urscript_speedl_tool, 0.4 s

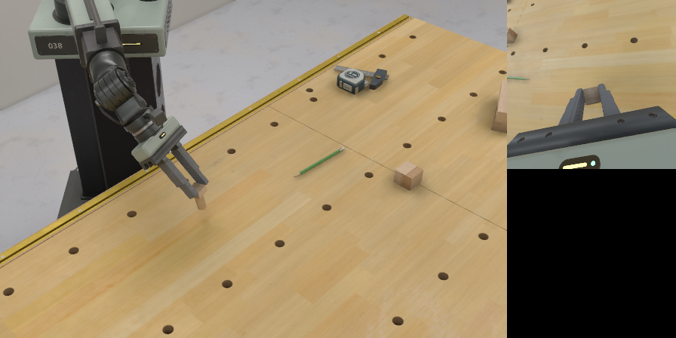R -132 977 1152, 59 76 -26, -49 8 -87, 29. Camera 1058, -1 63 78, 100 1 0

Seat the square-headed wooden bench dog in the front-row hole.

speedl(in_tool([-0.139, 0.111, -0.128, -0.23, 0.04, 0.62]), a=5)
rq_move(254)
